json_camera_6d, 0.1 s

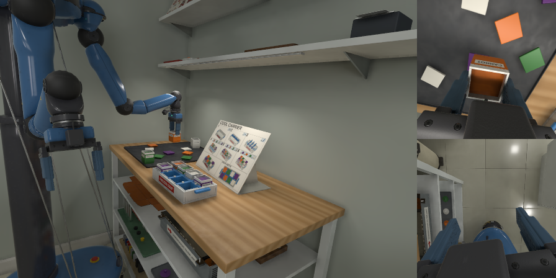R -310 96 547, 15 99 -2, -71 10 -70, 94. L -218 -45 1503, -6 98 21, 64 20 -74, 56. Base. Camera 1232, 6 -98 -20
{"right": {"position": [-0.310, 0.096, 0.547], "rotation": [0.689, -0.122, -0.715, -0.708, 0.096, -0.699], "gripper": 0.094}, "left": {"position": [-0.218, -0.045, 1.503], "rotation": [0.765, -0.091, 0.638, 0.641, 0.203, -0.740], "gripper": 0.056}, "base": [0.000, 0.000, 0.000]}

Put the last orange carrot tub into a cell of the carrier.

{"right": {"position": [-0.310, 0.096, 0.547], "rotation": [0.689, -0.122, -0.715, -0.708, 0.097, -0.699], "gripper": 0.094}, "left": {"position": [-0.211, -0.033, 1.449], "rotation": [0.770, -0.080, 0.633, 0.635, 0.196, -0.747], "gripper": 0.046}, "base": [0.000, 0.000, 0.000]}
